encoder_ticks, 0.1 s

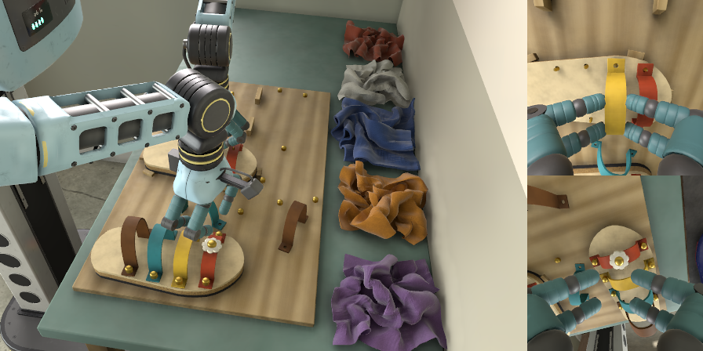R joints 102 59 -113 113 -90 76 -18, 437 -244 115, 0 0 -100, -33 -94 1, 30, tips 19 -23 109, 19 23 109, -19 24 109, -19 -23 109. L joints 84 17 -102 100 -99 78 85, 397 -2 64, 0 1 -100, 100 1 0, 16, tips 18 16 108, 19 -16 109, -19 -16 108, -19 16 109. Torso joints 703. Base. Camera 569 -697 663, -7 72 -69, 99 14 4
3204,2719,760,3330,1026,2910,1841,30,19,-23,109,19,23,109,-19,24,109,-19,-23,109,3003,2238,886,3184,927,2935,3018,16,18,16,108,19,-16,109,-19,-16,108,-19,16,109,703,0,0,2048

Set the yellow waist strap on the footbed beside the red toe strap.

3204,2719,760,3330,1026,2910,1841,31,19,-23,109,19,23,109,-19,24,109,-19,-24,109,2997,2233,880,3176,922,2932,3018,1,18,13,107,19,-10,105,-19,-11,106,-19,10,105,703,0,0,2048
